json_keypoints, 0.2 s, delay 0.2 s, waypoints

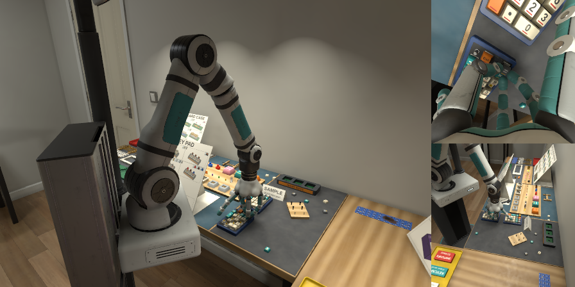R 411 156 42, 0 0 -100, 23 -97 0, 13, tips 0 -13 146, 109 -35 133, 9 12 147, -9 12 146, -109 -36 132. Base. Camera 55 -645 644, 26 90 -34, 96 -28 -2
{"arm": {"points": [411.9, 156.3, 162.1, 407.6, 172.3, 42.1, 415.3, 139.7, 42.2], "thumb": [0.0, -13.4, 145.9], "index": [108.6, -35.0, 133.2], "middle": [8.8, 12.5, 147.0], "ring": [-9.2, 12.5, 145.6], "little": [-108.9, -35.8, 131.9]}, "base": [0.0, 0.0, 0.000]}

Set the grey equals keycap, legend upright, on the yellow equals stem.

{"arm": {"points": [411.9, 156.4, 161.9, 407.2, 174.1, 41.9, 415.7, 138.0, 42.0], "thumb": [0.0, -15.8, 146.1], "index": [109.8, -35.0, 133.0], "middle": [9.8, 13.5, 147.0], "ring": [-10.2, 14.5, 145.6], "little": [-109.5, -35.6, 131.7]}, "base": [-0.4, 0.4, 0.000]}
